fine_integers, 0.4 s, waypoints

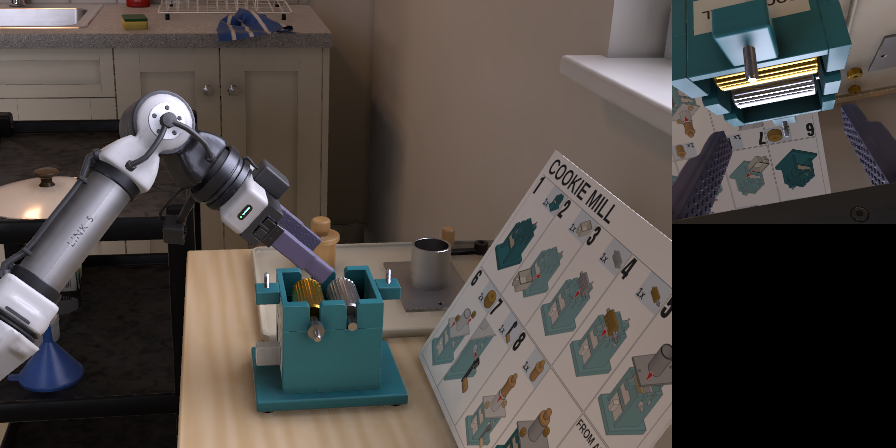R 763 -223 161, 72 -18 -67, 23 97 -2, 82. Base. Camera 420 -1105 554, 36 86 -35, 93 -38 2
76252,-22258,16094,2563,22973,-1416,8167,0,0,0

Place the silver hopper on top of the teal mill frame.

78269,-20546,18453,-641,23227,-2562,8167,-7,-2,-1
